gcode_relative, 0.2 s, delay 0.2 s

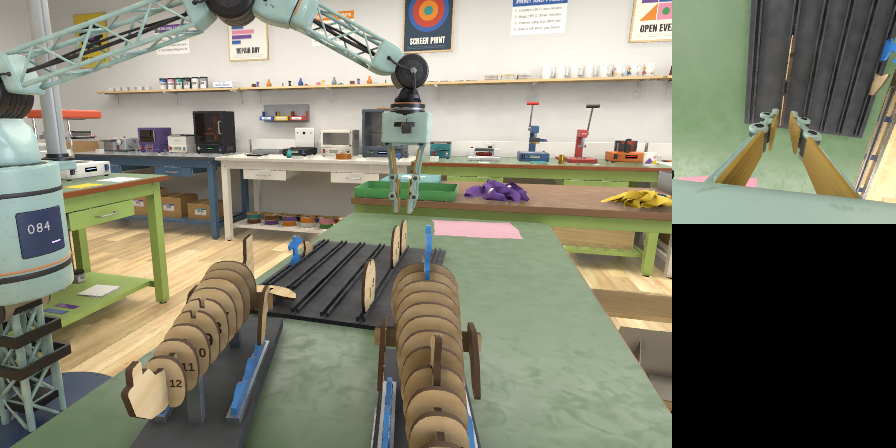R 1016 346 149, -1 -2 -100, -100 1 1, 22. Camera 1201 -858 363, -29 93 -22, 95 30 0

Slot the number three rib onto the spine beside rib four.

G91 G1 X-0.3 Y-0.2 Z-0.7 A0.1 B0.0 C-0.2 S22.0
